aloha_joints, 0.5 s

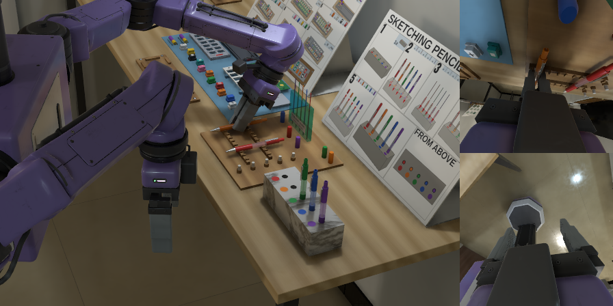R joints 155 59 55 130 -16 -110 96, 341 -202 246, 0 0 -100, 0 -100 0, 94. L joints 89 67 79 78 -25 -128 82, 442 425 26, -46 -21 -87, 41 -91 0, 10. Torso joints 650. Base. Camera 442 -1065 953, -1 83 -56, 100 2 2
[1.552, 1.168, 1.371, 1.365, -0.431, -2.239, 1.423, 0.11, 2.705, 1.032, 0.968, 2.262, -0.286, -1.927, 1.683, 1.00, 0.650, 0.000, 0.000, 0.000]

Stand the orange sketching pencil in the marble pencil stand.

[1.649, 1.296, 1.440, 1.640, -0.687, -2.050, 1.463, 0.00, 2.704, 1.032, 0.968, 2.261, -0.287, -1.927, 1.682, 1.00, 0.650, 0.000, 0.000, 0.000]
